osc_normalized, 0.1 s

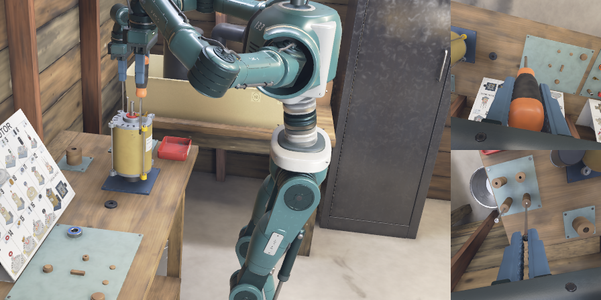R 570 -207 270, 0 -1 -100, 0 100 -1, 7. L 383 299 458, 1 0 -100, 1 100 0, 29. Base. Camera 67 1611 921, 7 -90 -43, -99 -11 7

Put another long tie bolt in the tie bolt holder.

[0.000, 0.000, -0.017, 0.000, 0.000, 0.000, 1.00, 0.000, 0.000, 0.000, 0.000, 0.000, 0.000, 0.99, 0.000, 0.000, 0.000]
